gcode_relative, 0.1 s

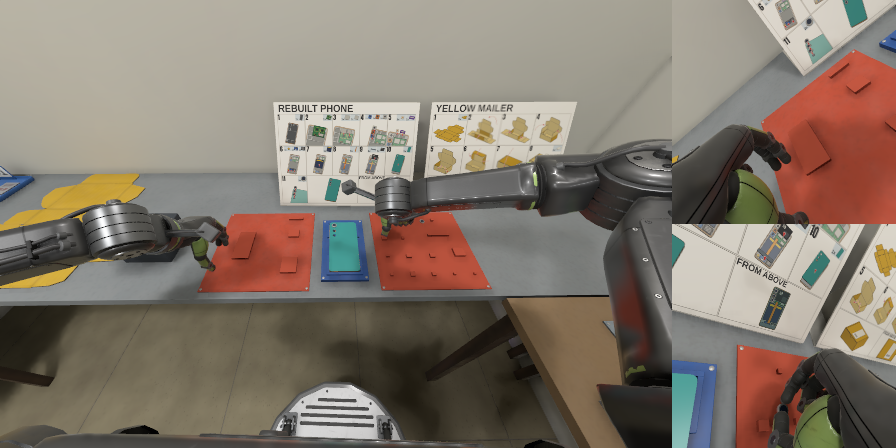R 519 -132 31, 2 -1 -100, 87 -48 2, 2, tips 18 33 107, 19 57 108, 7 43 69, -10 41 61, -22 40 55. L 403 289 62, 0 0 -100, -100 -4 0, 54, tips 15 -12 125, 23 -82 126, 7 -81 125, -10 -41 66, -22 -39 60. Base. Camera 102 3 486, 69 2 -73, 3 -100 0

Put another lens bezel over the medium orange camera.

T1 G91 G1 X0.3 Y27.3 Z-0.4 A0.0 B0.1 C-3.5 S0.3
T2 G91 G1 X0.0 Y0.3 Z-0.1 A0.0 B0.0 C0.0 S53.7
